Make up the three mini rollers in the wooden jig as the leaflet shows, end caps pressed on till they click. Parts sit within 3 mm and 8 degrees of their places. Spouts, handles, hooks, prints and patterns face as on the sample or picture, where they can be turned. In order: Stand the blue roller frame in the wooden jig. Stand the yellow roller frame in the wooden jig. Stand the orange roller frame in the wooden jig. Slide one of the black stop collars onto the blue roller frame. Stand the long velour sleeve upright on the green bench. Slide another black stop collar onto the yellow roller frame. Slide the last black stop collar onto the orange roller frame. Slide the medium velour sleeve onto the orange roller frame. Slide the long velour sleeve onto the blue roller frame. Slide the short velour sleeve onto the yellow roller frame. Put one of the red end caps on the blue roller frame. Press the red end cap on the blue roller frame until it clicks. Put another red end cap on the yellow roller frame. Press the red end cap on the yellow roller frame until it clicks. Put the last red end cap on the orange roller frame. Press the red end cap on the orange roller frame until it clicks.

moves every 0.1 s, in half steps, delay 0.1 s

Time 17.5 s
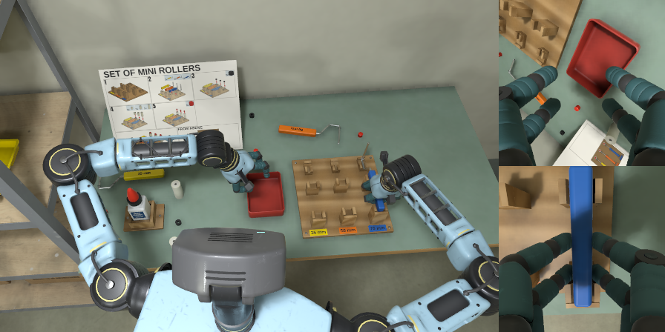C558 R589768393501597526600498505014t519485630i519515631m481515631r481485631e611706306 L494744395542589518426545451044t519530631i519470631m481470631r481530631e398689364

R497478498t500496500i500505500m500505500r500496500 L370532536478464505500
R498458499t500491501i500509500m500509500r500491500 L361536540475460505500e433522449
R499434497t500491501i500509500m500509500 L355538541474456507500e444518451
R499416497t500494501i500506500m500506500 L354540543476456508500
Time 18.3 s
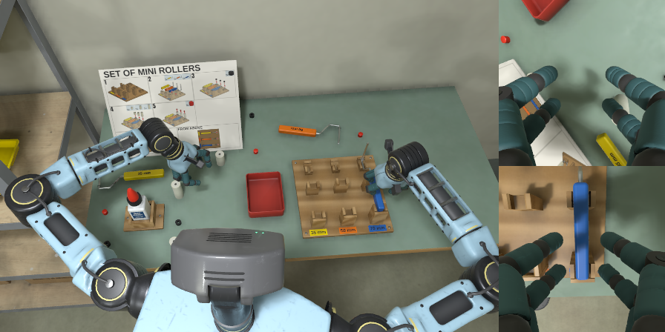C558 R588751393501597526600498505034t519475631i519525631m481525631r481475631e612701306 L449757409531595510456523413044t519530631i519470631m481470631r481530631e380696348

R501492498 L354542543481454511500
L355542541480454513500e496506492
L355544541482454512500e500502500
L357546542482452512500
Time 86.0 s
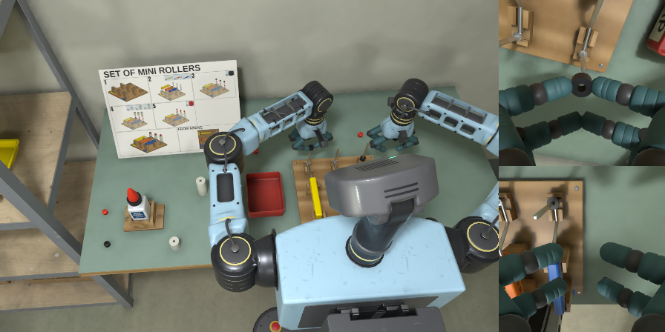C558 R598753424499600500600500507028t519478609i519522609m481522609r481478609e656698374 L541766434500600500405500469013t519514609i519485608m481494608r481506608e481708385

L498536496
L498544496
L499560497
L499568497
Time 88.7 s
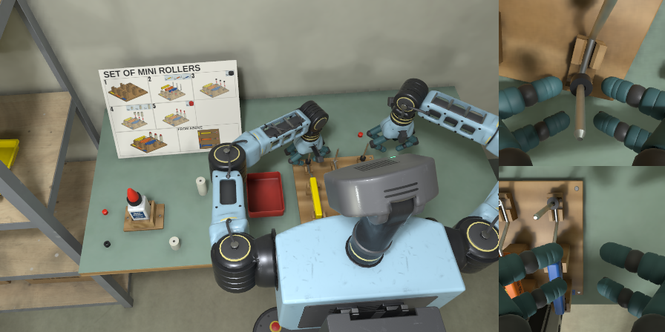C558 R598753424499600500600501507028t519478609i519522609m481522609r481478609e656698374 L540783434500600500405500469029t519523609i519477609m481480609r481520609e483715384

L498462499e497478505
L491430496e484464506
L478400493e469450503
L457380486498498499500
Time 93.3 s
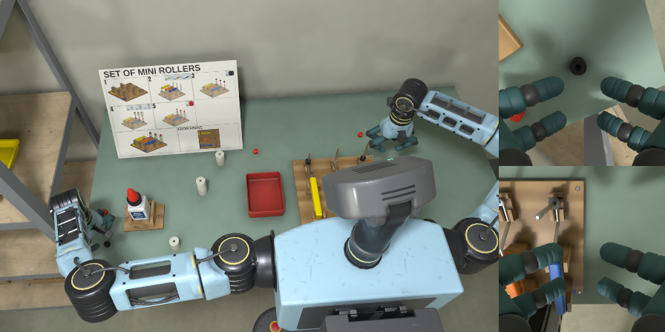C558 R597753424500600500600500507028t519478609i519522609m481522609r481478609e656698374 L385782366500600500455500411028t519522609i519478609m481478609r481522609e422701304

hold
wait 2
L503514499
L503528499
L503542502
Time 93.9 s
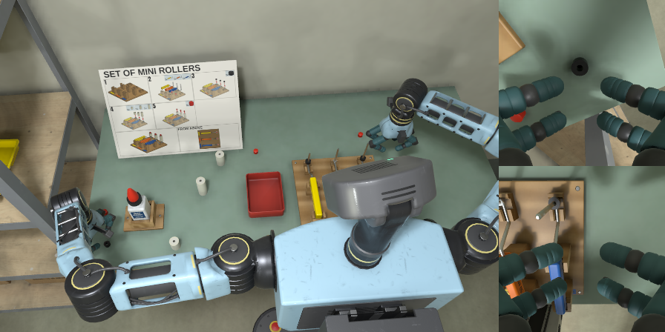C558 R597753424500600500600500507028t519478609i519522609m481522609r481478609e656698374 L385784366501600500455500411028t519522609i519478609m481478609r481522609e422701305

L502548501
L502542501
L503530499
L502516497
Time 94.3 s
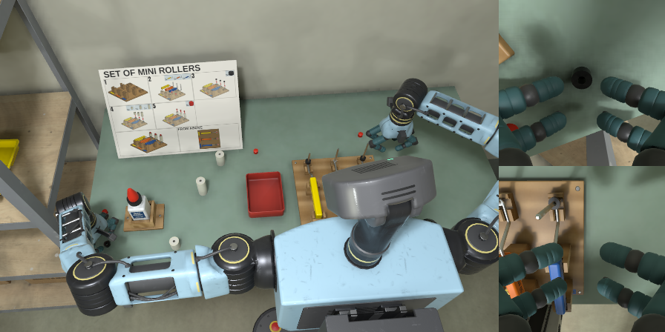C558 R597753424500600500600500507028t519478609i519522609m481522609r481478609e656698374 L385791367501600500455500411028t519522609i519478609m481478609r481522609e422702309

hold
L502502497
Lm500500501r500501501
Lt500500501
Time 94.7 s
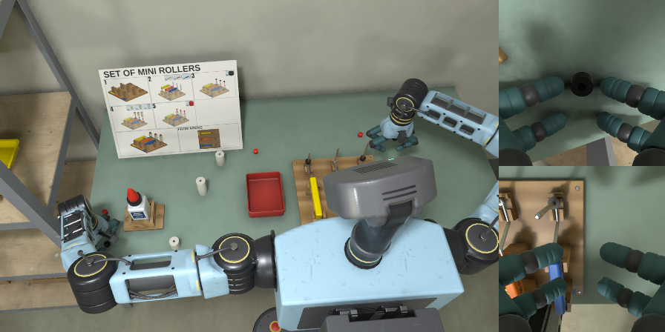C558 R597753424500600500600500507028t519478609i519522609m481522609r481478609e656698374 L385792367500600500455500411028t519522609i519478609m481478609r481522609e422702309

hold
Lt500496501i500504501m500504501r500496501
Lt500495500m500505500
Li500505500r500495500
Lt500495500i500505500m500505500r500495500
Lt500495500i500505500m500505500r500495500
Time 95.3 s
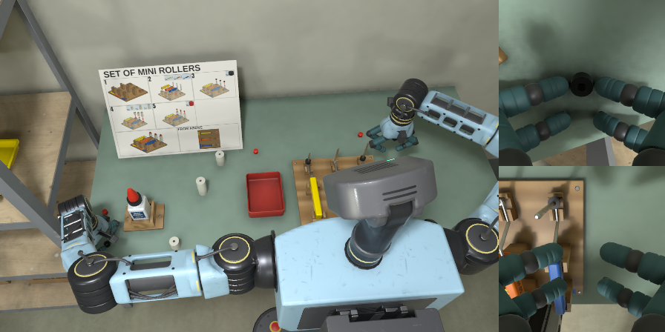C558 R597753424500600500600500507028t519478609i519522609m481522609r481478609e656698374 L385792367500600500455500411018t519517609i519483609m481483609r481517609e422702309

Li500505500
Lt500501500i500499500m500505500r500496500
Li500499500m500505500r500495500
Lm500505500
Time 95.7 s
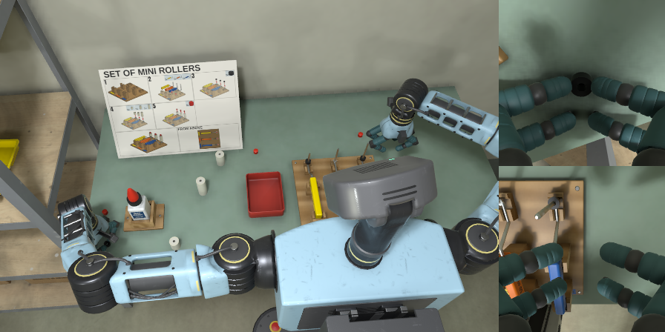C558 R597753424500600500600500507028t519478609i519522609m481522609r481478609e656698374 L385792367500600500455500411015t519515609i519484609m481489609r481512608e422702309

Lm500504501r500496501
Lm500504501r500496501
Lm500504501r500496501
Lr500495501
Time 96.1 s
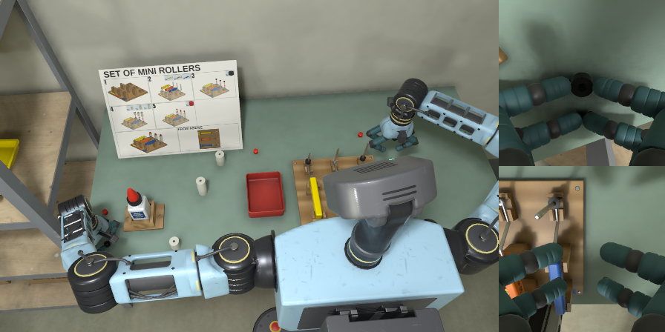C558 R597753424500600500600500507028t519478609i519522609m481522609r481478609e656698374 L385792367500600500455500411016t519516608i519484609m481494609r481507609e422702309

Lt500499500i500502499m500501499r500499499
Lt500498499i500504498m500502497r500498497
Lt500497499i500505498m500503497r500498497
L501488498
L501466498
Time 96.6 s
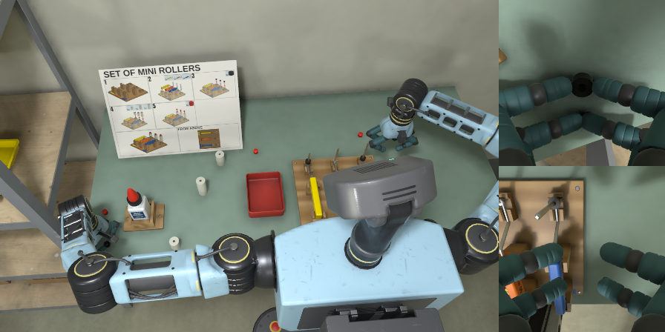C558 R597753424500600500600500507028t519478609i519522609m481522609r481478609e656698374 L385792367500600500455500411014t519515608i519485608m481494608r481507608e422702309

L501430498e505496470
Re499494502 L501392498e508496459
L504362498e507496457
L504344498e506496466
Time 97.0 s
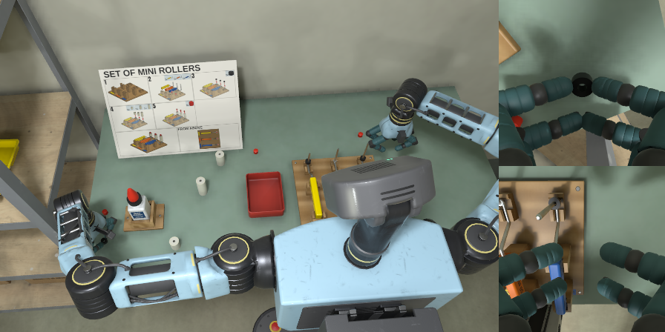C558 R597753424500600500600500507028t519478609i519522609m481522609r481478609e656698374 L385781367500600500455500411014t519515609i519485608m481494608r481507608e423701303

L513340502
L529342510
L558358524
L590380538
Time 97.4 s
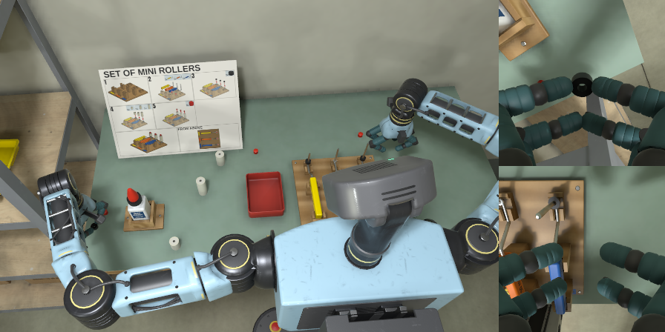C558 R597753424500600500600500507028t519478609i519522609m481522609r481478609e656697374 L387755368500600501455501411014t519515609i519485608m481494608r481507608e423700300

L617408551
L636434559
L644456564
L651472566
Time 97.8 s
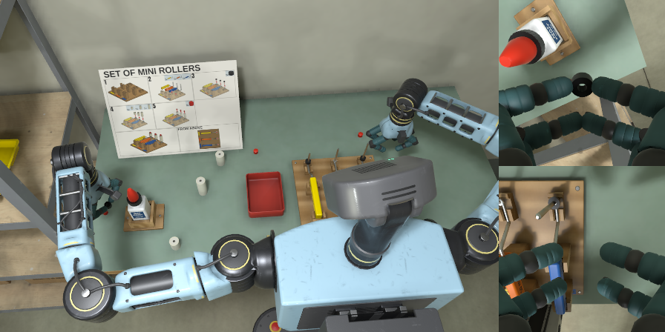C558 R597753424500600500600500507028t519478609i519522609m481522609r481478609e656697374 L408740378499600500455500410014t519515609i519485608m481494608r481507608e423699304

L652484567
L655492567
L655496567
L657498568
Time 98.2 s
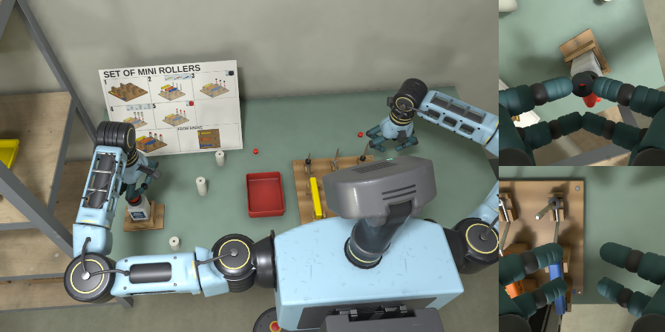C558 R597753424500600500600500507028t519478609i519522609m481522609r481478609e656697374 L432738389499600500455500411014t519515609i519485608m481494608r481507608e421699315

L655500567
Re497500501 L655500567e517496619
L655500567e527494626
L654500568e538490628
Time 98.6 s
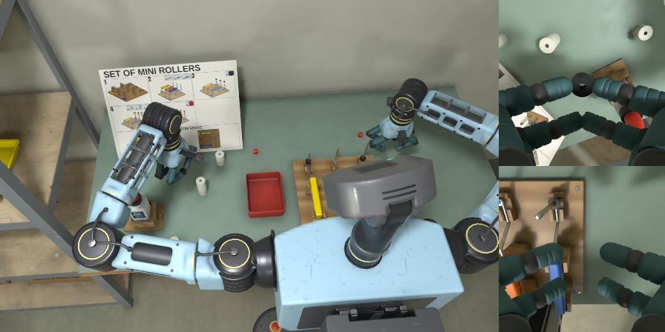C558 R597753424500600500600500507028t519478609i519522609m481522609r481478609e656697374 L457738400500600500455500410014t519515609i519485608m481494608r481507608e423699333

L655502567
L655506567
L655514567
L653524566
